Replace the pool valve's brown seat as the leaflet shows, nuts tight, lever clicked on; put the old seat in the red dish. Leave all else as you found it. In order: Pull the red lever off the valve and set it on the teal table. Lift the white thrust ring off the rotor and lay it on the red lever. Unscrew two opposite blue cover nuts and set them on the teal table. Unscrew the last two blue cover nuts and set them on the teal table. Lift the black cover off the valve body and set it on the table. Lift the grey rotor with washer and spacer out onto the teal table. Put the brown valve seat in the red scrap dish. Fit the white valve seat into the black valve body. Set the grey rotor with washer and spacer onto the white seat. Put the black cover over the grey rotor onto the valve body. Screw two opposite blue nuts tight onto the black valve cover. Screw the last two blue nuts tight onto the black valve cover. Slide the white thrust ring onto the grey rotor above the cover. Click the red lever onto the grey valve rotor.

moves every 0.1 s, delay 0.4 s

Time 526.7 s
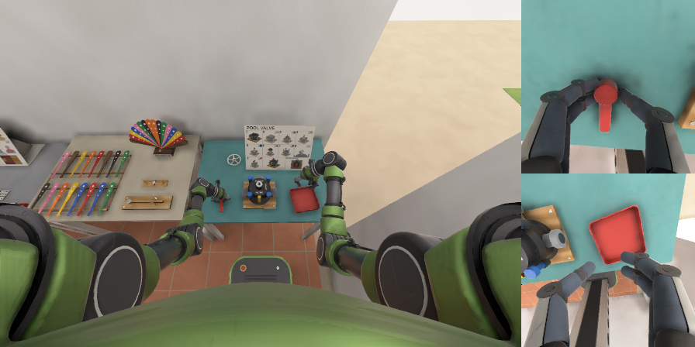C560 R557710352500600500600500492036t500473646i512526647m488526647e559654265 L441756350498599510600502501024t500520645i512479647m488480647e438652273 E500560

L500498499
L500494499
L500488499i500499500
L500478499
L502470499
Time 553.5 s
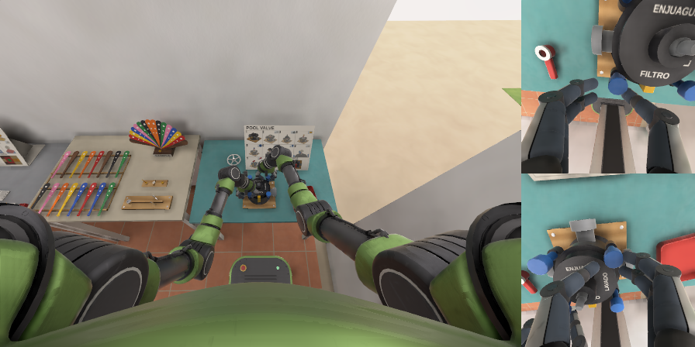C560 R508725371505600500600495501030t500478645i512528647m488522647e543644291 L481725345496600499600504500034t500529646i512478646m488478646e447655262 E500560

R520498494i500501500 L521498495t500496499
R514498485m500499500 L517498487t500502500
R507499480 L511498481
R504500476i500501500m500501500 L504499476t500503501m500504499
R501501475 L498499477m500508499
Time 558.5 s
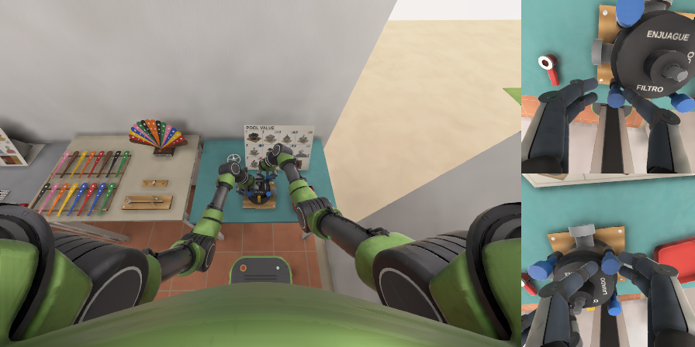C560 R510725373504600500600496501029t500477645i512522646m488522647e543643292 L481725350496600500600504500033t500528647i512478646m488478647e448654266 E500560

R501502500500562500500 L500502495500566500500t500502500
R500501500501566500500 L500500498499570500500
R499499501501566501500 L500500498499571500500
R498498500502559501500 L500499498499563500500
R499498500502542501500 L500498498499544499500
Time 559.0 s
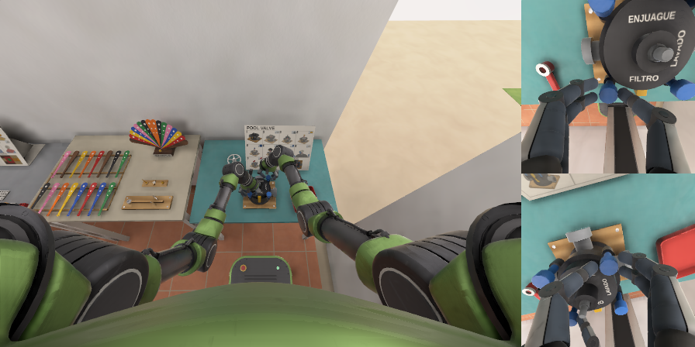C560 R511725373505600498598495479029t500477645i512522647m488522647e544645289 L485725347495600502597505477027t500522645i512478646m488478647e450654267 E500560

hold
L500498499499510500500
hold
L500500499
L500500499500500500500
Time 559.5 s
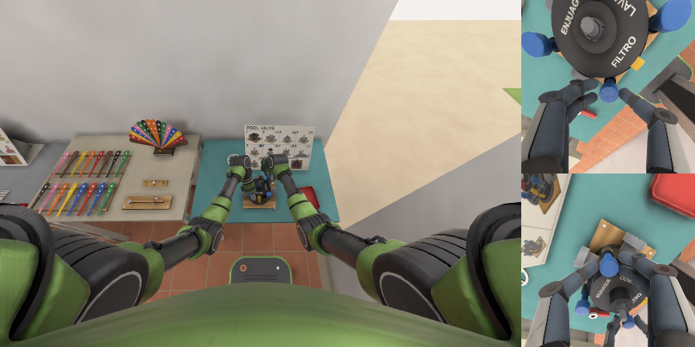C560 R511725373503600496552495415029t500477645i512522647m488522647e544649279 L485726346498600505545505411029t500524645i512478646m488478647e454650278 E500560

Rt500504500i500494500m500495500 Lt500496500i500505500m500506500
hold
Rt500504500i500494500m500495500 Lt500496500i500505500m500506500
Rt500504501i500494500m500498500 Lt500501500i500505500m500506500
Rt500501500i500498499 Li500505500m500503500
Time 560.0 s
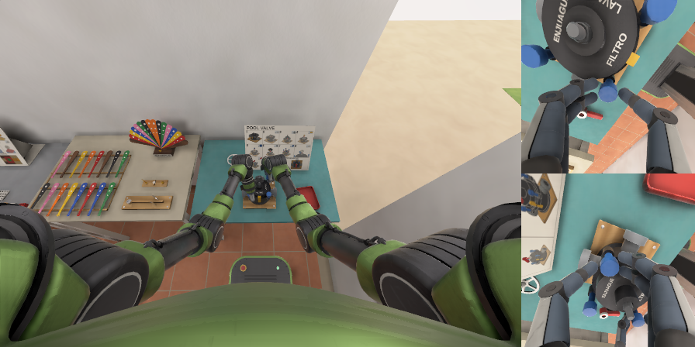C560 R511725373502600496544496411029t500477645i512522647m488522647e543650279 L485725346498600504537504407029t500524645i512478646m488478647e455649279 E500560

Rt500509497i500492497m500492498 Lt500495498i500503499m500504498
Rt500516492i500487494m500486495 Lt500486495i500509496m500510495
Rt500517492i500485494m500485494 Lt500479491i500514493m500515493
R500499499500494500500t500517492i500484494m500485494 L500499499500494500500t500479491i500515493m500516493
R500498499500477500500t500517493m500485494 L501499499500475500500t500480492i500515494m500515494
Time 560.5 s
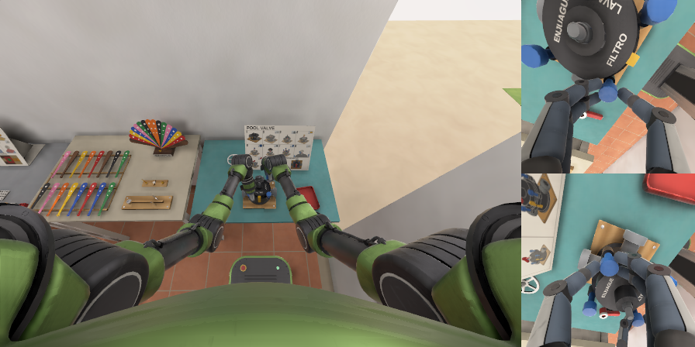C560 R511725373502600496545496411020t500481646i512517647m488519647e543650279 L485725346499600504538504407021t500522645i512484647m488484647e455649279 E500560

R499498498500458500500 L501498500501455500500
R499498498500441500500t500519492i500484494m500484494 L501498500501437500500
R499498498500431500500 L501498500500426500500
R499499498500425501500 L500498501500420500500
R500498498500422501500 L500498501500417499500
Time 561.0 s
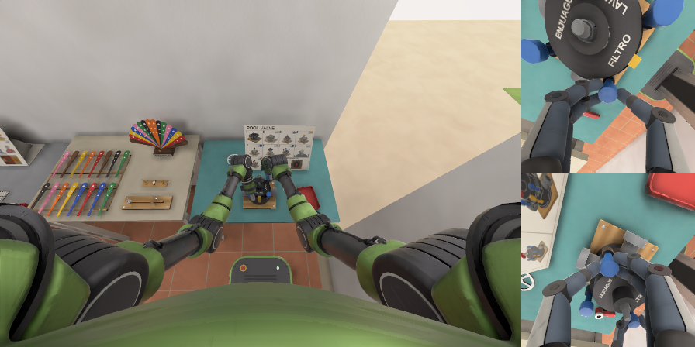C560 R511726373503600496554495416017t500482644i512515646m488517646e544649279 L485726346498600504548504413017t500519644i512485646m488486646e454650278 E500560

R500498498500421502500 L500498501501416499500
R500498498500421502500 L500498501501416499500
R501498498499424501500 L500498501502419499500
R501498498499429501500 L499498501502424500500
R501498498499440500500 L500497502502437500500
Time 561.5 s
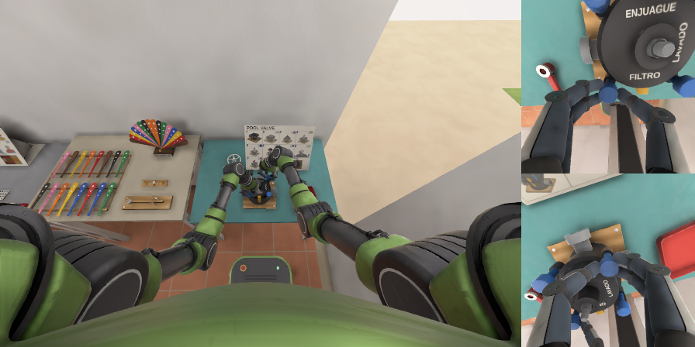C560 R511726373506600500600494492017t500482644i512515646m488516646e544645289 L485726346494600500600506492017t500519644i512485646m488486646e450654267 E500560

R501495499499459500500 L500496502502458500500
R501494499 L500494501502477500500
R501494499
hold
hold
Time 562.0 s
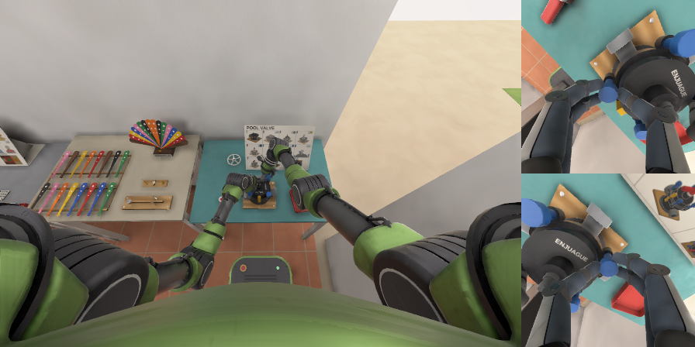C560 R510726373503600504566495575017t500482644i512515646m488516646e539631307 L485726347497600495561506579017t500519644i512485646m488486646e448656255 E500560

hold
hold
R500497499500502500500t500513495i500490496m500491496 L499497501501503500500t500488496i500509497m500510497
R500499499500507500500t500502499i500498499m500498499 L499499501501508500500t500498499i500502499m500502499
R500499499500523500500t500499500i500501500m500501500 L499499500501524500500t500501500i500499500m500499500
R500499499500540500500t500498500i500503500m500502500 L500499500500543500500t500502500i500498500m500498500
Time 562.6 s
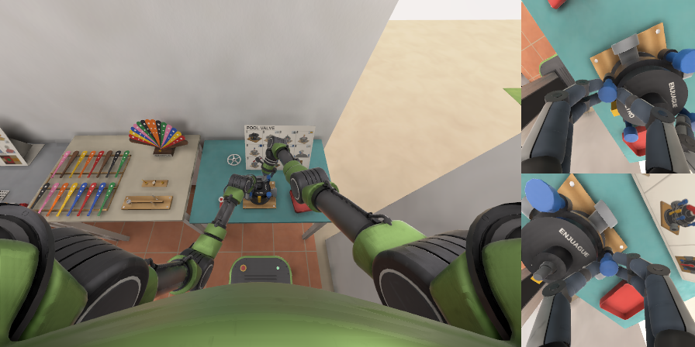C560 R511725372502600503555496583017t500482645i512515647m488516646e538627310 L485725346498600495549505587017t500519644i512485646m488485646e447656252 E500560

R500499499500556500500t500497500i500504500m500503500 L500500500500560501500t500503500i500497500m500497500
R500500499500567500500m500503500 L501500500500572500500
R501500499500573500500 L501500499501579499500
R500499498500576501500i500504500m500502500 L501499499500582498500
R500499498501577501500m500502500 L501498499500583498500
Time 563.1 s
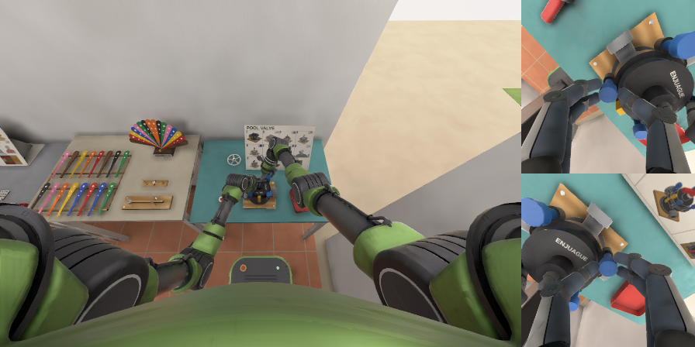C560 R510725373503600503574496567022t500479645i512517647m488519647e539630308 L485725346496600496570505571022t500522645i512483647m488483647e447656254 E500560

R499499498501577501500 L501498499500583499500
R500499499501575501500 L501498499499580499500
R499498499501571501500 L501498498499576499500
R498498500502562501500 L500498498498566499500
R498498501502542501500 L500498498499546499500i500498500m500497500
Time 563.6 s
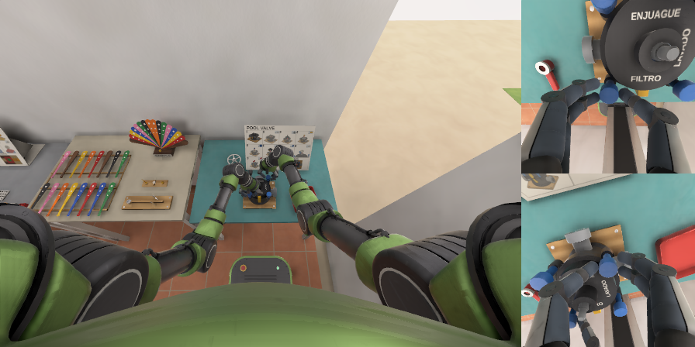C560 R511725373505600498597494476028t500477645i512522647m488522647e544644290 L484726346495600502597506475026t500524645i512480647m488481647e449654265 E500560

R498499500502523501500 L500498498499525500500t500499500
hold
Li500499500m500498500
R500499499500501500500 Lt500500501i500499500
Lt500501501
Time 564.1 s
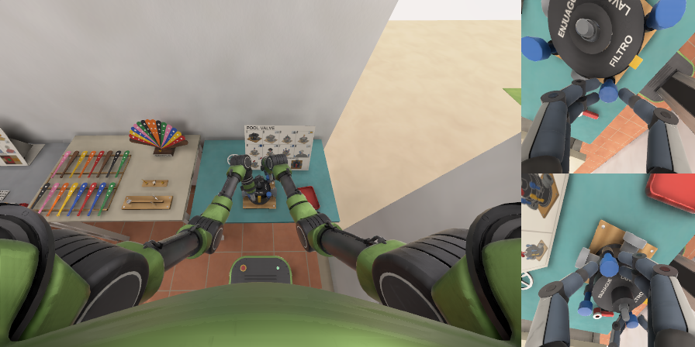C560 R511725373502600496549495413029t500477645i512523647m488522647e544649279 L485725346499600505542505410027t500523645i512479647m488480647e454650278 E500560

R500499499 L500500499500500500500
hold
Rt500504501i500495500m500495500 Lt500495500i500505500m500506500
L500499499
Rt500504500i500495500m500495500 Lt500495500i500505500m500506500
Rt500505500i500495500m500500499 Lt500500499i500505500m500506500
Rt500503500i500499500m500501500 Li500505500m500506500
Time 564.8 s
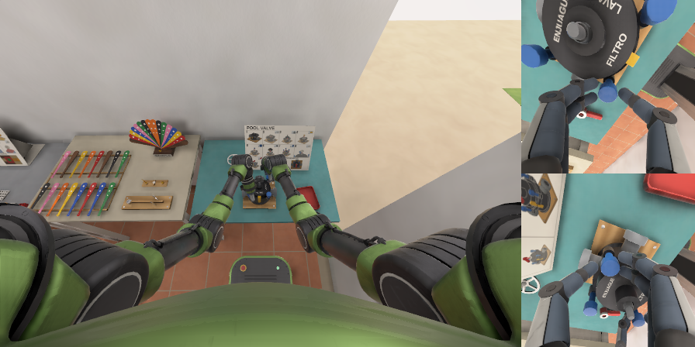C560 R511725373502600496544496410029t500477645i512522647m488522647e543650279 L485725346498600504538504408029t500523646i512478647m488478647e455650279 E500560

Rt500507497i500495498m500494498 Lt500493498i500504498m500505498
Rt500513494i500490496m500487496 Lt500484495i500509496m500509496
Rt500514494i500487495m500486496 Lt500477491i500514494m500514493
R500499498500494500500m500487496 L500499499500494500500t500477490i500515494m500515493
R500499498500477500500 L500499500500476500500
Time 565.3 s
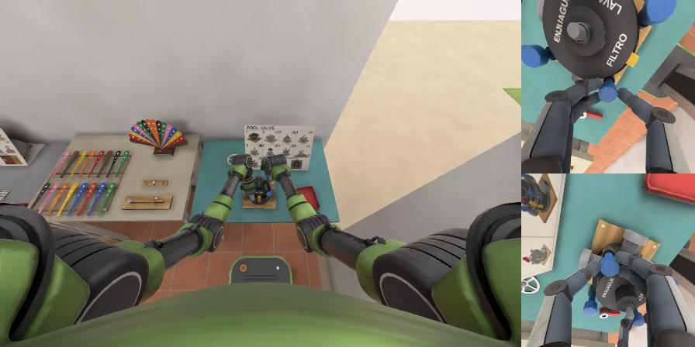C560 R511725373502600496544496410021t500482646i512519647m488520647e543650279 L485725346498600504538504408020t500522645i512484647m488484648e455650279 E500560

R500499498500458500500 L500499500501455500500t500479491
R500499498500441500500t500515494 L500499501501437500500m500516494
R500499498500430500500t500517493i500487495m500486495 L500499501501426500500
R500499498500424501500t500520491i500486494m500485494 L500499501500419500500
R500499498500422501500 L500499501500416499500
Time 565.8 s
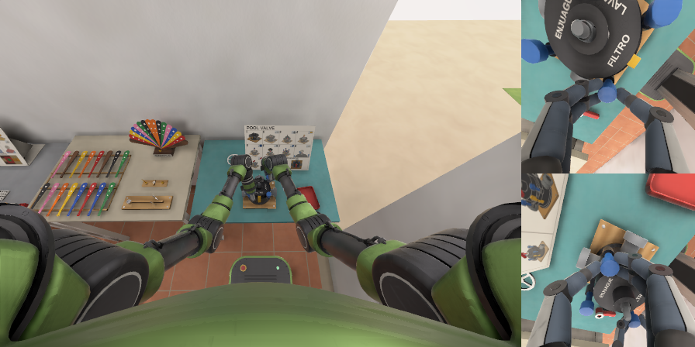C560 R511725373503600496554495416018t500483645i512517646m488517646e543649279 L485725346498600504548504412017t500518645i512484646m488485646e454650278 E500560

R500499498500421501500 L500499501500415499500
R500499498500421501500 L500499500501416499500
R501498498499424501500 L500499500501419499500
R501498498499429501500 L500499500502424499500
R501498498499440501500 L500498501502436499500
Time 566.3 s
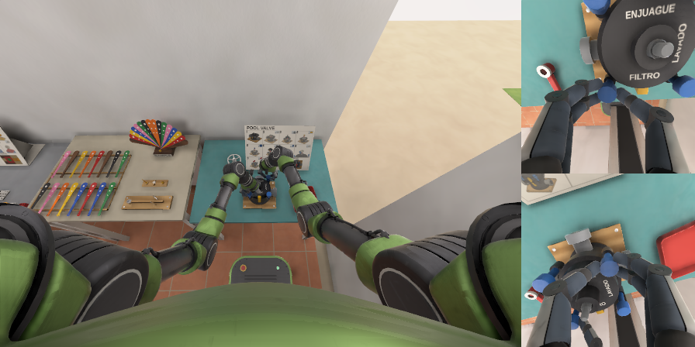C560 R511726373506600500600494492017t500482645i512515646m488517646e544645289 L485725347494600500599506492017t500518645i512484646m488485647e450654267 E500560

R501496498499459500500 L500496501502457500500
R501494498 L500495501
hold
L501497499
R501497498500499500500
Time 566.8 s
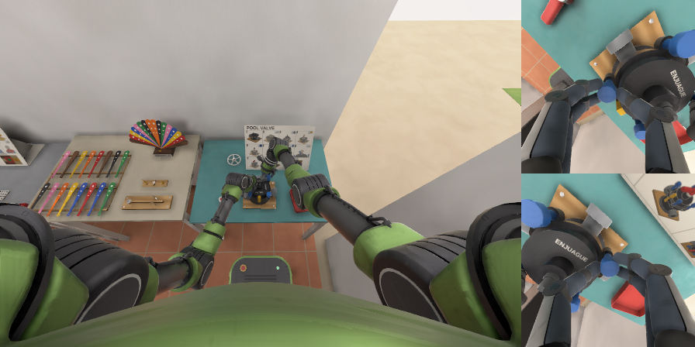C560 R510725373503600504566495575017t500483644i512516646m488517646e539631307 L485725347497600495560506579017t500518645i512484646m488485647e448656255 E500560

hold
hold
R500499498
Lt500480492i500516493m500517493
R500499498
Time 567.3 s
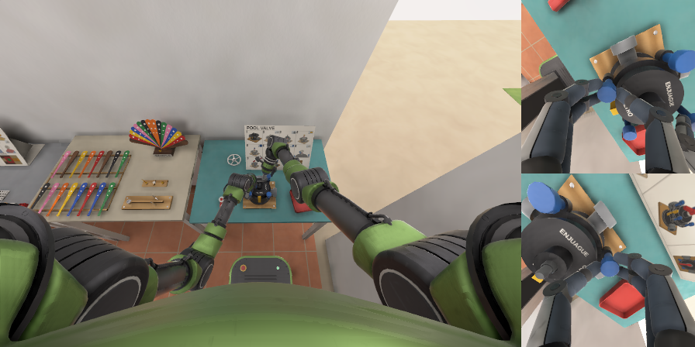C560 R511724372502600504555496583017t500483644i512516646m488517646e538627311 L485724347497600496550505587017t500518645i512484646m488485647e447656253 E500560

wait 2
R501496498 L500497499
R501493498500501500500 L500494499
R501490498500511500500 L500490499500510500500
R501489498500524500500m500484494 L498488498500522500500
R505490495500539500500 L486493495500535500500
R510492492500550500500 L470502492499543500500
